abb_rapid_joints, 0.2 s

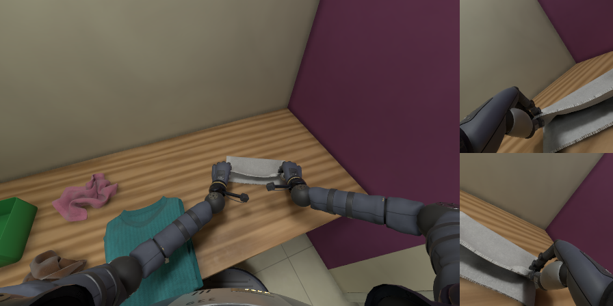R joints 43 46 -92 92 -23 -51 114, 559 -232 56, 39 4 -92, 92 -12 38, 0, tips 17 39 125, 22 52 126, 8 52 126, -13 47 122, -27 49 109. L joints 13 9 -48 77 -59 -36 88, 572 5 62, 57 -14 -81, -81 4 -58, 0, tips 17 -39 124, 22 -52 126, 3 -45 124, -12 -47 122, -28 -48 109. Torso joints 846. Base. Head 0 52. Camera 125 -1 752, 62 0 -78, 0 -100 0
T_ROB_R: MoveAbsJ [43.3,46.1,-92.0,92.0,-22.5,-51.4,113.7], vmax, fine, tool0;
T_ROB_R: g_MoveTo 0.0;
T_ROB_R: Set_thumb [17.2,39.4,124.8];
T_ROB_R: Set_index [21.7,52.2,126.2];
T_ROB_R: Set_middle [8.1,52.0,125.6];
T_ROB_R: Set_ring [-12.6,46.8,121.8];
T_ROB_R: Set_little [-27.1,48.5,109.5];
T_ROB_L: MoveAbsJ [13.1,8.5,-48.4,77.2,-58.7,-35.7,88.4], vmax, fine, tool0;
T_ROB_L: g_MoveTo 0.0;
T_ROB_L: Set_thumb [16.5,-39.3,124.4];
T_ROB_L: Set_index [22.1,-51.6,126.1];
T_ROB_L: Set_middle [3.0,-44.6,123.8];
T_ROB_L: Set_ring [-12.4,-47.0,122.0];
T_ROB_L: Set_little [-27.9,-48.4,109.3];
Set_torso [846.2];
Set_base [0.0,0.0,0.0];
Set_head [-0.1,51.6];

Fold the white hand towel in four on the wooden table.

T_ROB_R: MoveAbsJ [40.3,44.7,-92.0,89.3,-28.8,-51.7,118.3], vmax, fine, tool0;
T_ROB_R: Set_thumb [20.8,80.5,100.9];
T_ROB_R: Set_index [18.7,26.6,113.1];
T_ROB_R: Set_middle [4.8,39.9,118.6];
T_ROB_R: Set_ring [-12.6,47.6,121.7];
T_ROB_R: Set_little [-27.0,48.5,109.5];
T_ROB_L: MoveAbsJ [11.1,7.8,-48.6,73.6,-71.4,-35.0,99.5], vmax, fine, tool0;
T_ROB_L: Set_thumb [20.8,-78.3,101.2];
T_ROB_L: Set_index [18.0,-26.3,112.6];
T_ROB_L: Set_middle [5.5,-37.0,119.4];
Set_torso [847.6];
